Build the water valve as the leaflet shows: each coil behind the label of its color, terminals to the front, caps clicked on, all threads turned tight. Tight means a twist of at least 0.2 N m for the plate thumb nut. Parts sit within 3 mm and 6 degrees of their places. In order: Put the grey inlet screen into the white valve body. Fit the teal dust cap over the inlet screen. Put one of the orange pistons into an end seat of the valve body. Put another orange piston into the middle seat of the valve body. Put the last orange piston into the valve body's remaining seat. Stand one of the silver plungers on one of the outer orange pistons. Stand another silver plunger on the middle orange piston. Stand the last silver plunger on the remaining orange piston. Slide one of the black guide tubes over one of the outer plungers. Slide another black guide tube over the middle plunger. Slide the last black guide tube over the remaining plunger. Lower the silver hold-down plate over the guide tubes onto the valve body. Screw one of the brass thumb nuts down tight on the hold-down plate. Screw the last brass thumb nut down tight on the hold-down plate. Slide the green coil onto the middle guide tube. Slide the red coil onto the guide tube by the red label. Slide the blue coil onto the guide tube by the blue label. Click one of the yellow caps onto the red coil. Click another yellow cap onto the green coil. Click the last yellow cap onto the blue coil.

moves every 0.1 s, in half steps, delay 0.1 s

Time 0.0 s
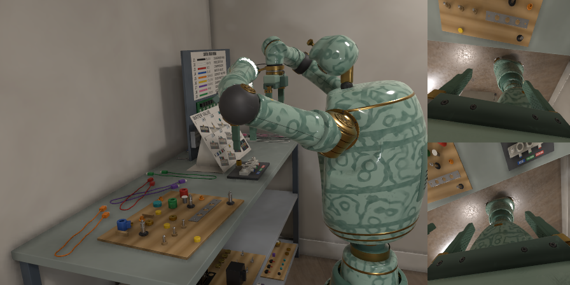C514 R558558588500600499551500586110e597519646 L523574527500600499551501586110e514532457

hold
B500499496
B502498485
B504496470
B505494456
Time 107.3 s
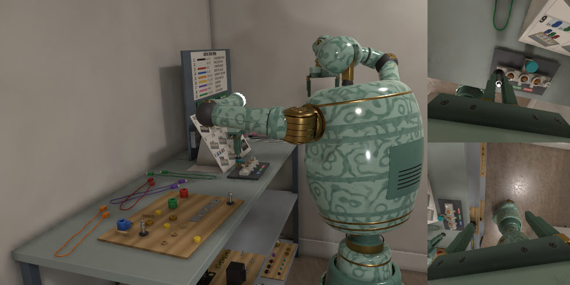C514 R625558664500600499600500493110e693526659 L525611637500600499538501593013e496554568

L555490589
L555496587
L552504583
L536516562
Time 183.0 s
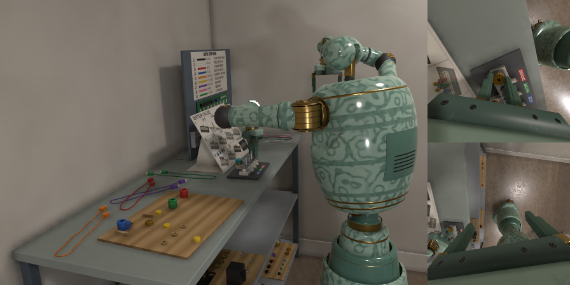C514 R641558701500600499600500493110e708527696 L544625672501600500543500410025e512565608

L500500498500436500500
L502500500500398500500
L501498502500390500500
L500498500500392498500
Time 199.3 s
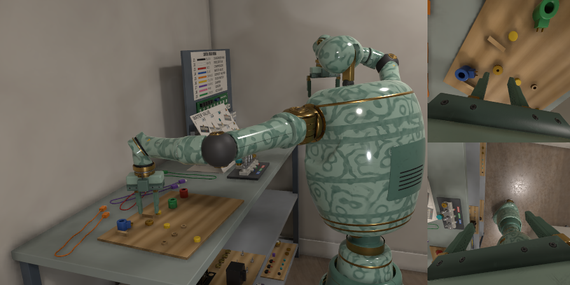C514 R625558661500600499600500493110e692527657 L444625525500600500600500495041e502564481

L495538503
L498536501
L500526500
L500516500
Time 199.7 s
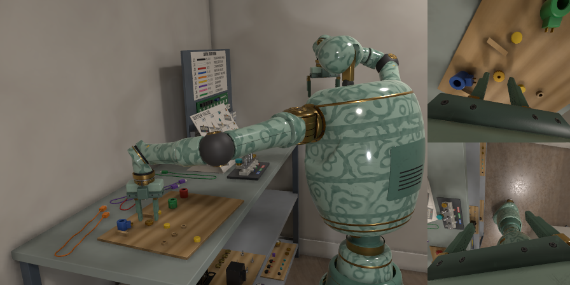C514 R625558661500600499600500493110e692527657 L443633525500600500600500494041e500564483

hold
hold
hold
L500500500500500500460
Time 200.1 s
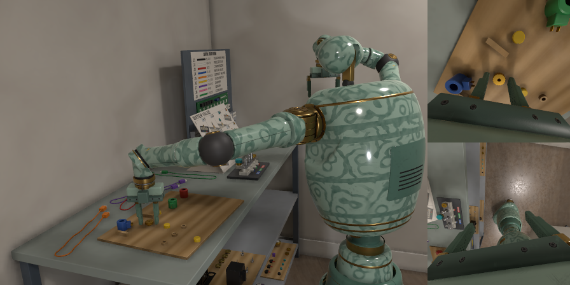C514 R625558661500600499600500493110e692527657 L443635525500600500600500494041e500564484

hold
hold
hold
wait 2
L502480499
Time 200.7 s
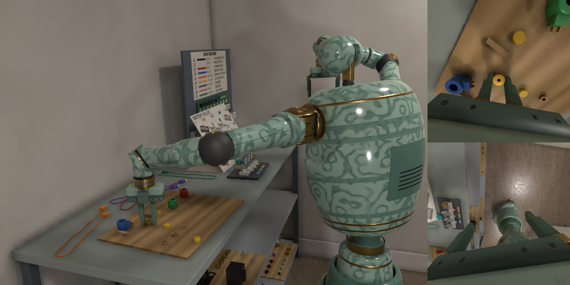C514 R625558661500600499600500493110e692527657 L442635525500600500600500494025e500564484

L505460503500498500500
L524448526500494500500
L545446554500492500500
L558462574500490500500
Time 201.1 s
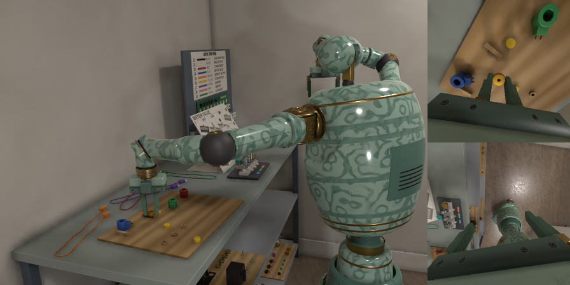C514 R625558661500600499600500493110e692527657 L446626530499600500600501497025e501563483

L566480584500490498500
L570488587501490496500
L570486587500490498500
L572486587500490498500
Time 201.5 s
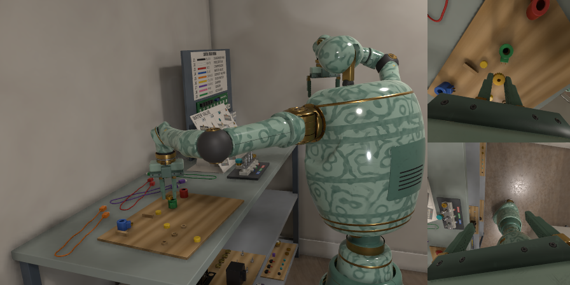C514 R625558661500600499600500493110e692527657 L460622547499600500600501504025e499562485

L572488587500490498500
L570488587500490498500
L572486587500490498500
L571486589500490498500e469494569
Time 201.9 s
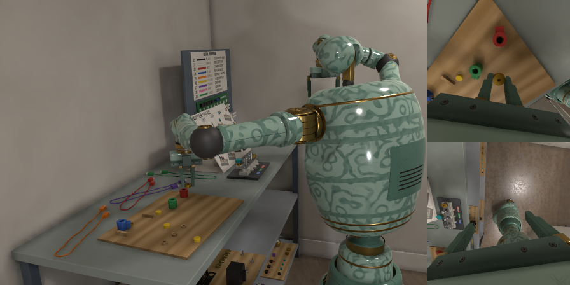C514 R625558661500600499600500493110e692527657 L475619566499600500599501512025e494562495

L570486587500490498500e472486573
L570484587500490498500
L568486586500490500500
L568486586502490500500
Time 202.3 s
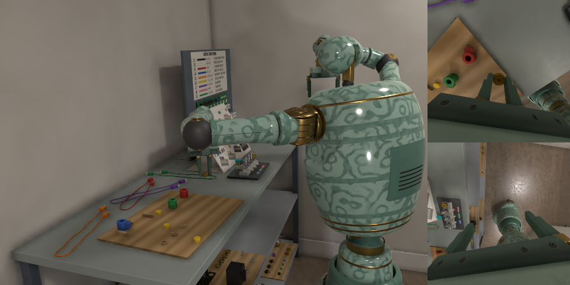C514 R625558661500600499600500493110e692527657 L490616586500600499598501520025e488559511

L570486585502490499500
L570486585500490498500
L570486587500490498500
L570486587502490499500
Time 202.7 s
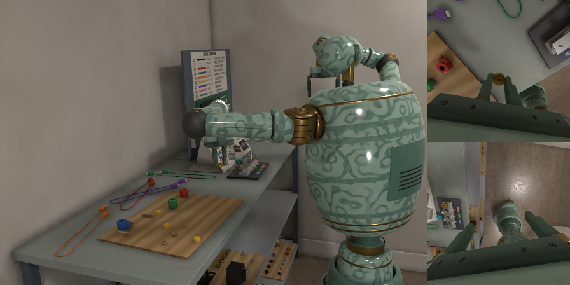C514 R625558661500600499600500493110e692527657 L505613605500600499596501528025e486556532

L570486585502490499500
L568486584502490500500
L566492584502490500500
L561512579502492499500
